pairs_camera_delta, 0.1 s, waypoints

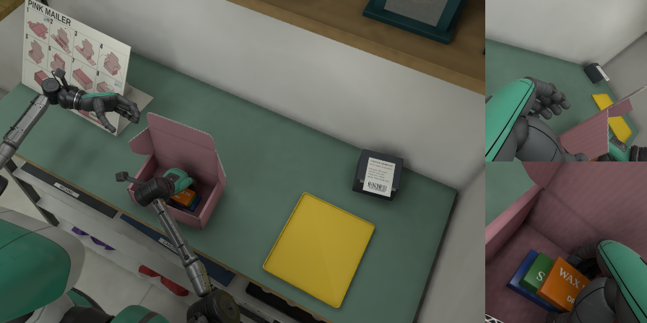R -197 92 1353, 0 53 85, 40 -77 49, 51, tips 15 12 124, 21 79 125, 4 79 125, -12 78 121, -28 75 109. L -331 -111 1297, 63 74 -23, -74 49 -46, 62, tips 15 -8 125, 21 -86 126, 4 -85 125, -12 -86 121, -27 -88 109. Base. Camera 1208, 1 -54 -84

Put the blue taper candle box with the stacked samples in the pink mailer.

R: position x=+0 y=-8 z=-13 rotation rx=+0.3 ry=+0.2 rz=+0.5 grip=+7 thumb thumb_x=+0 thumb_y=-4 thumb_z=+0 index index_x=+0 index_y=+5 index_z=+0 middle middle_x=+0 middle_y=+5 middle_z=+0 ring ring_x=+0 ring_y=+5 ring_z=+0 little little_x=+0 little_y=+6 little_z=+0 | L: position x=+0 y=+0 z=+0 rotation rx=-0.1 ry=+0.1 rz=-0.4 grip=+1 thumb thumb_x=+0 thumb_y=+0 thumb_z=+0 index index_x=+0 index_y=+1 index_z=+0 middle middle_x=+0 middle_y=-1 middle_z=+0 ring ring_x=+0 ring_y=+0 ring_z=+0 little little_x=+0 little_y=+0 little_z=+0 | base forward=+0 left=+0 turn_left=+0.0
